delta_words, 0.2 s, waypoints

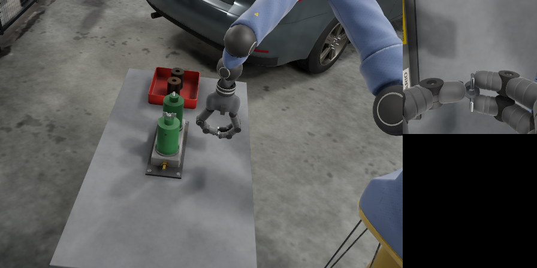R 141 829 972, -1 100 0, 100 1 -5, 7, tips 0 -16 158, 15 13 159, -15 13 159. Base. Camera 928, 7 65 76, 99 -10 0

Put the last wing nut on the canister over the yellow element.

R left 16 up 53 away 8 tipaway 0 close 7t500504498i500497498m500495498 B500500500
